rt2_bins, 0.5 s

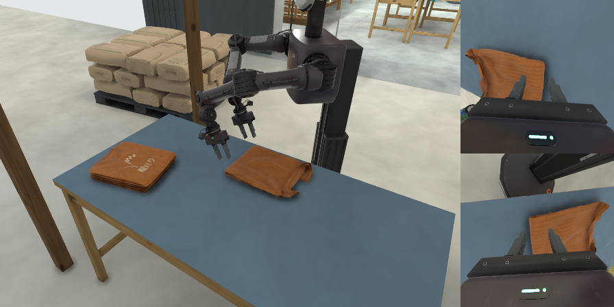R 313 -22 94, -32 27 -91, -70 58 42, 46. L 456 150 94, -32 27 -91, 70 -58 -42, 46. Base. Camera 517 1385 962, -6 -82 -57, -100 8 -1

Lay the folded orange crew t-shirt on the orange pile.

0 128 128 121 128 128 128 147 128 128 120 128 128 128 149 128 128 128
